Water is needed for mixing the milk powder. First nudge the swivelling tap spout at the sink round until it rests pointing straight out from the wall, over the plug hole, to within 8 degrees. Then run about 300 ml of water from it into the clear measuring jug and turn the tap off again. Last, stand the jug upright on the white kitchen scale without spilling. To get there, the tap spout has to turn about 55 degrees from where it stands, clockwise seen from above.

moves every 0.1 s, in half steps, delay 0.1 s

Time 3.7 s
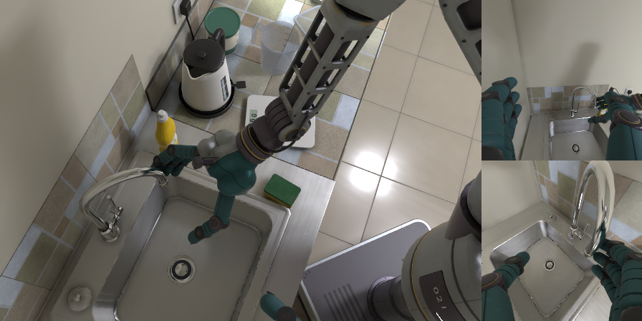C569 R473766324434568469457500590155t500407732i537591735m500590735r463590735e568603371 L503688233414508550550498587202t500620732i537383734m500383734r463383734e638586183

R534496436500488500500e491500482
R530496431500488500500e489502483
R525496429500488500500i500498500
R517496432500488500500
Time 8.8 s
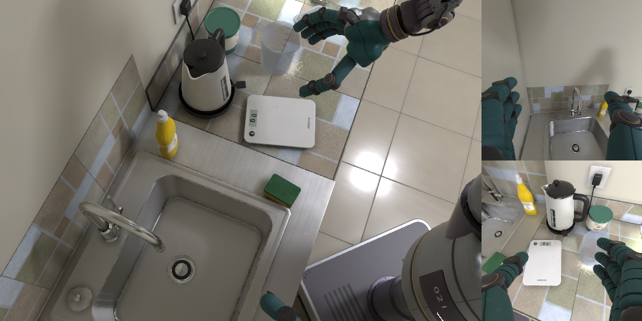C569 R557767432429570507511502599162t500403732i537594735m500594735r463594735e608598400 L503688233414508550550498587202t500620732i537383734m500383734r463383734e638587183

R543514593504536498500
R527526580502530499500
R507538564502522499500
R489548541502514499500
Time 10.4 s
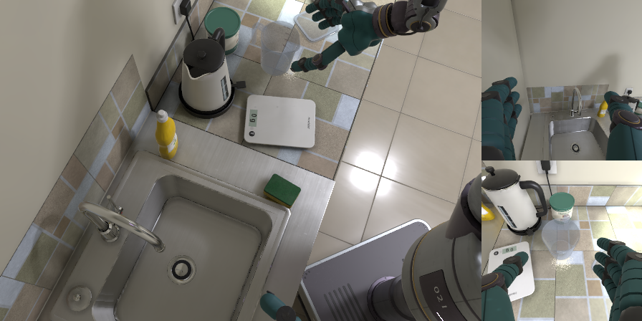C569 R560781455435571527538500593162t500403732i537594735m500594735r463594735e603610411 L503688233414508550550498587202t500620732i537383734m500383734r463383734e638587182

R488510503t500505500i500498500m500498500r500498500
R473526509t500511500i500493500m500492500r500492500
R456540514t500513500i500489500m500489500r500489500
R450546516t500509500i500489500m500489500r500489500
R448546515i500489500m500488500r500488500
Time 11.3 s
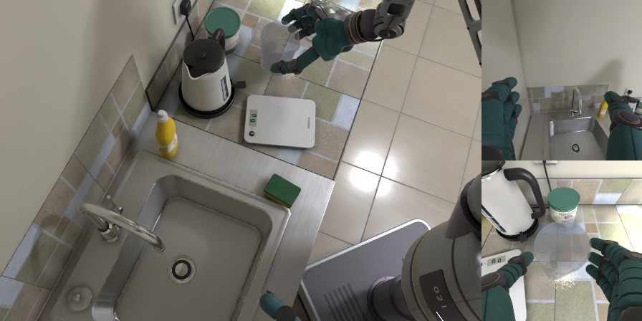C569 R544796461434571526537501593128t500417732i537575735m500573735r463573735e592625417 L503688233414508550550498587202t500620732i537383734m500383734r463383734e638587183

R478520509t500509500i500488500m500489500r500489500
R489510505t500510500i500495500m500502500r500495500
Rt500509500i500495500r500496500
Rt500499500i500499500m500499500r500499500
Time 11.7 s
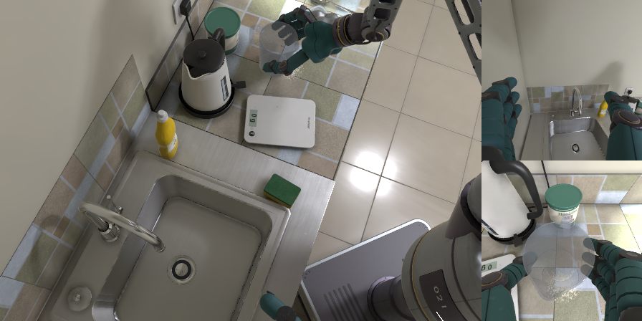C569 R539802463434571526537500593107t500426732i537562735m500562735r463561735e589631418 L503688233414508550550498587202t500620732i537383734m500383734r463383734e638587182

Rt500505499i500495499m500491499r500495499
Rt500514499i500492499m500486499r500491499
R502496499t500522498i500489499m500486499r500489499
hold
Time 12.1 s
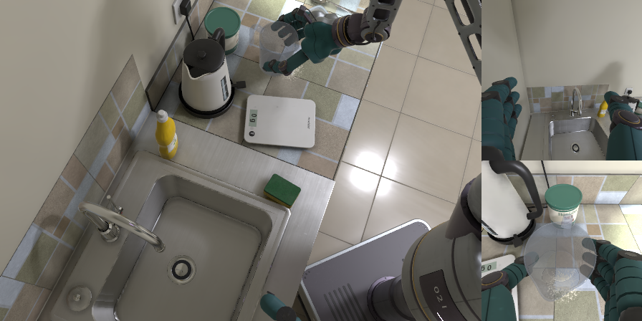C569 R539802463435571527538500593104t500430732i537558734m500562734r463558734e588631418 L503688233414508550550498587202t500620732i537383734m500383734r463383734e638587182

Rt500524498i500488499m500483499r500487499
hold
Rt500523497m500483498
Ri500490498m500484498
hold
Rt500522498i500490499r500489499
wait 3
R504494498
hold
hold
Rt500521498m500485498
Rr500489498
hold
R504484498
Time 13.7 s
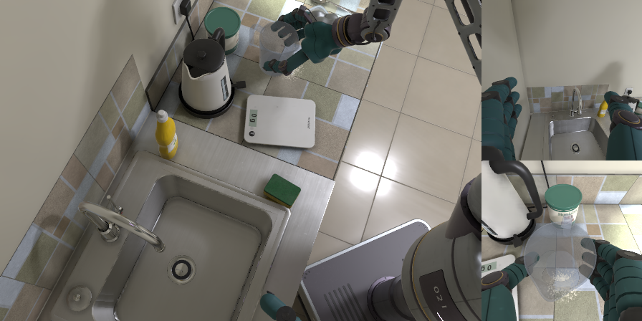C569 R539802463435571527538500593103t500430732i537557734m500562735r463557735e588630418 L503688233414508550550498587202t500620732i537383734m500383734r463383734e638587182

R503468497e514476492
R505452487500498500500
R511446469500494500500
R518450449500488500500
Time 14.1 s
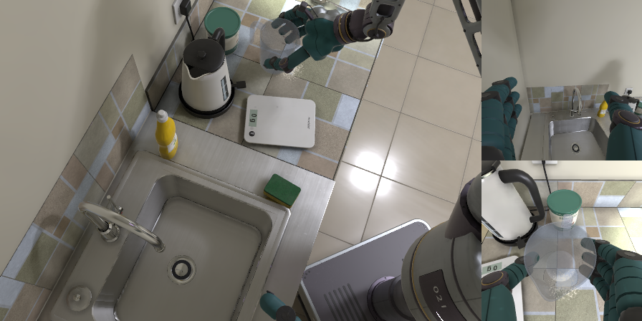C569 R539796461435571526537500593103t500430732i537557734m500562735r463557735e591626416 L503688233414508550550498587202t500620732i537383734m500383734r463383734e638587182

R521460426498484501500
R525470408498480501500
R527476398499478503500
R526480394499476503500e513484495
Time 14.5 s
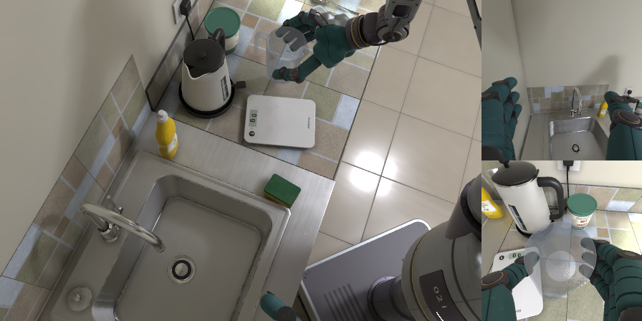C569 R543788445432571519526499596103t500430732i537557734m500562735r463557735e594617411 L503688233414508550550498587202t500620732i537383734m500383734r463383734e638587182

R525482392498474501500e513486495
R515482394498474501500e508486492
R502484395496474502500
R484488394496472500500
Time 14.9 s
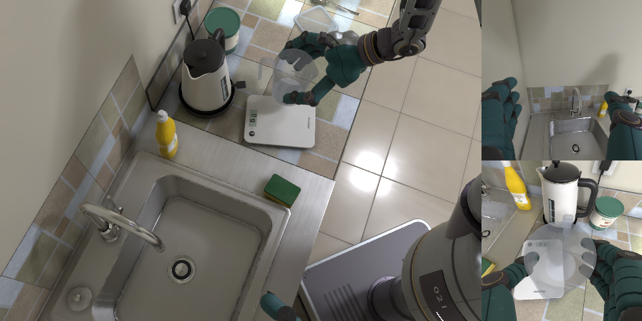C569 R547784423430570508510498599103t500430732i537557734m500562735r463557735e596612409 L504687233414507550550498587202t500620732i537383734m500383734r463383734e638587183

R471492397497470499500
R460494398498468501500
R455494397498468501500
R455494397497470499500
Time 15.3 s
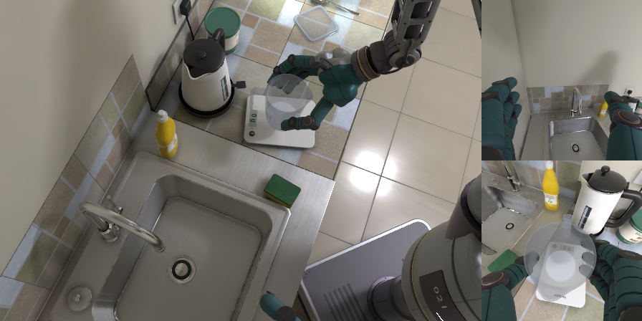C569 R540783402430571493489499599103t500430732i537556734m500562735r463557735e593611405 L503688233414508550550498587202t500620732i537383734m500383734r463383734e638587183

R455492397497470499500
R456492399498470501500e478498483
R454490400498470501500
R454492400498470501500
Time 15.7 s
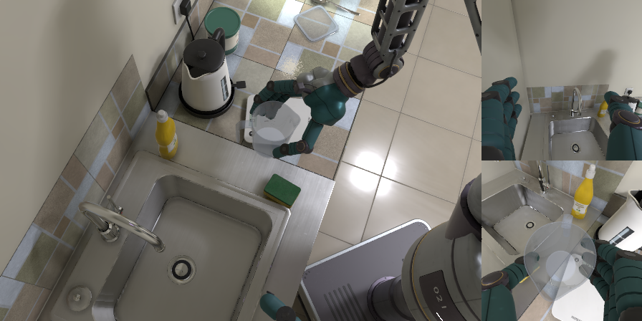C569 R530783381433571479469499595103t500430732i537556734m500562735r463557735e588609400 L503688233414508550550498587202t500620732i537383734m500383734r463383734e638587183

R454492400498470501500
R452496401500474500500
R449502404500478500500
R446508406500484500500
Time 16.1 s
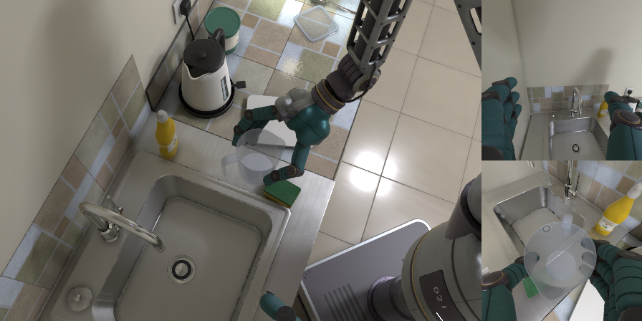C569 R519783360439571465451500587103t500430732i537556734m500562735r463557735e581609395 L503688233414508550550498587202t500620732i537383734m500383734r463383734e638587183

R443514409498488501500e448530478
R439518410499492503500e443536476
R438522413501494502500e438538470
R438522413501496502500e435538462
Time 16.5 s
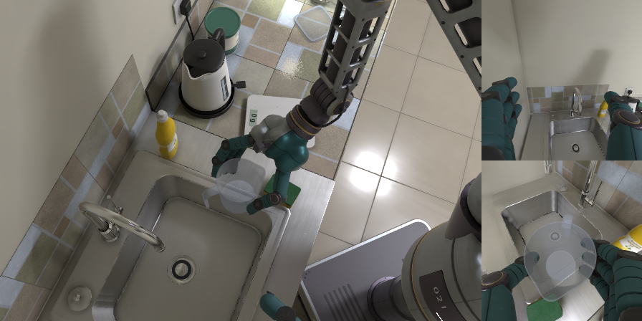C569 R506787341442571460443500582103t500430732i537556734m500562735r463557735e571614390 L503688233413508550550498587202t500620732i537383734m500383734r463383734e638587183

R439524415500496500500e437538459
R441532420500496500500e437544457
R444542428e435554458
R448558442501500502500e433570463
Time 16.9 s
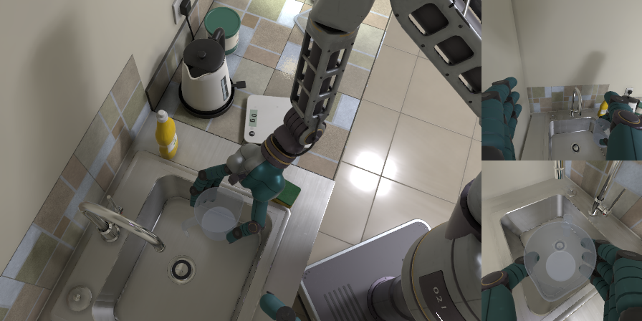C569 R493794323444571457440501580103t500430732i537556734m500562735r463557735e558622382 L503688233413508550550498587202t500620732i537383734m500383734r463383734e638586183

R453574454501500502500e432584466
R456584462e433596469
R458588466e439598469
R458586466e444598465
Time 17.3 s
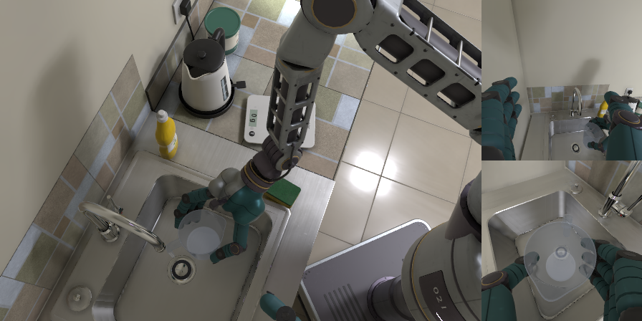C569 R482811313444571456439501579103t500430732i537556734m500562735r463557735e545638376 L503687233413508550550498587202t500620732i537383734m500383734r463383734e638586183

R456580466e452592463
R452570463e459580459
R449564460e464574454
R452556462e468566455
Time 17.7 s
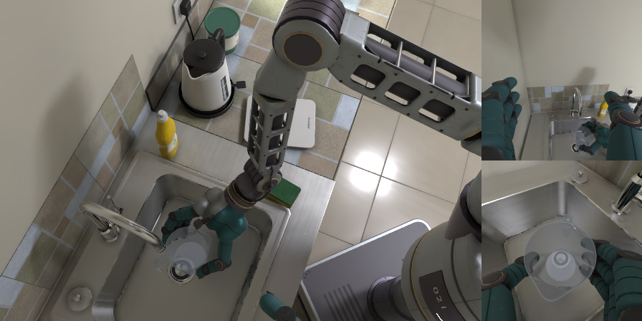C569 R472828305444570456439501579103t500430732i537556734m500562735r463557735e535657370 L503688233413508549549498587202t500620732i537383734m500383734r463383734e638586183

R457550470e474558457
R469544478e480554467
R483538485e486548476
R494530496
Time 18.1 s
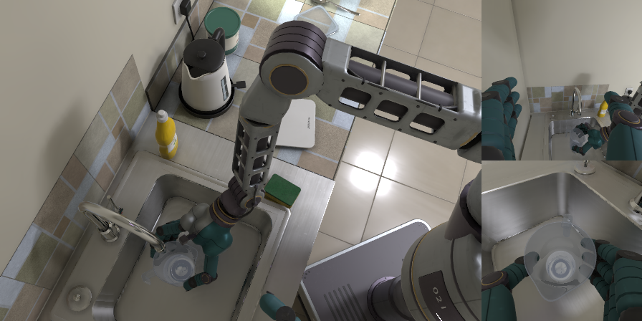C569 R463840299444571456439501579103t500430732i537556734m500562735r463557735e530669364 L503688233414508550550498587202t500620732i537383734m500383734r463383734e638586183

R500522500
R502512504
hold
hold
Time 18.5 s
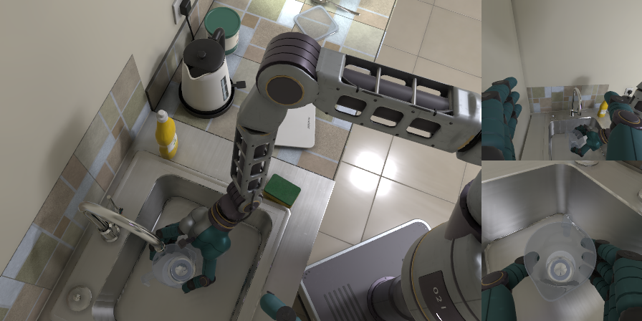C569 R462844298444571457440500580103t500430732i537556734m500562735r463557735e529675362 L503688233414508550550498587202t500620732i537383734m500383734r463383734e639586183

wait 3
R503498501
hold
hold
Rt500516499i500493499m500489499r500492499
Rt500505500i500498500m500496500r500497500
Rt500499500i500501500m500501500r500501500
Rt500499500
Rt500499500i500502500m500502500r500502500
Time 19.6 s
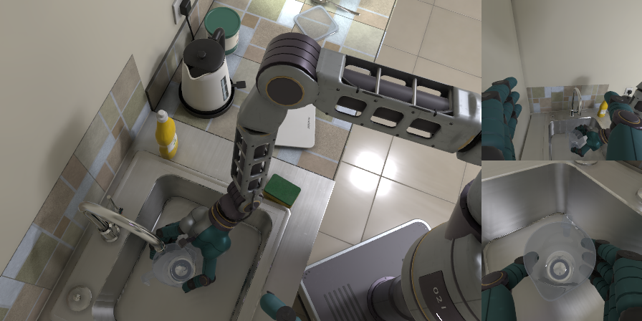C569 R462844299443571458440500580106t500428732i537557735m500563735r463558735e529675361 L503688233414508550550498587202t500620732i537383734m500383734r463383734e638587183

Rt500498500i500503500m500502500r500503500
Rt500495500i500508500m500507500r500508500
Rt500488500i500517500m500512500r500517500
Rt500488500i500518500m500514500r500518500
Rt500493500
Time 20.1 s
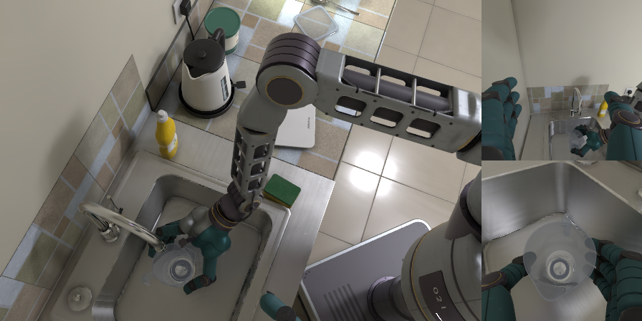C569 R462845299444571458440500580123t500421732i537570735m500572735r463570735e529675361 L503688233414508550550498587202t500620732i537383734m500383734r463383734e638586183

Rt500499500
Rt500502500
R504494500
R514482507
R527466517
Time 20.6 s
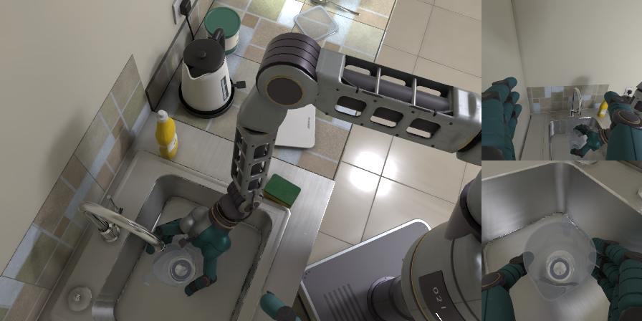C569 R462844299444571457440500580132t500418732i537578735m500579735r463578735e529675361 L503688233414508550550498587202t500620732i537383734m500383734r463383734e638586183

R537448526e513458527
R545440529
R546438533
R547440530
